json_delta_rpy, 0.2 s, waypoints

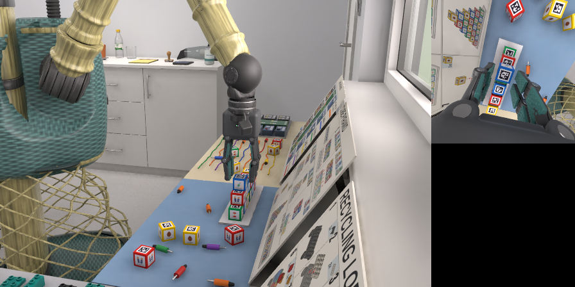R 457 -697 806, 0 -1 -100, -85 53 0, 44. Base. Camera 111 -1584 1168, 29 91 -29, 95 -30 0

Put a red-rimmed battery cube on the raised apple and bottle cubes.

{"arm": {"position": {"x": -25.1, "y": -14.1, "z": 52.4}, "rotation": {"roll": 0.3, "pitch": 0.1, "yaw": 0.1}}, "base": {"forward": 0.1, "left": 0.0, "turn_left": 0.0}}
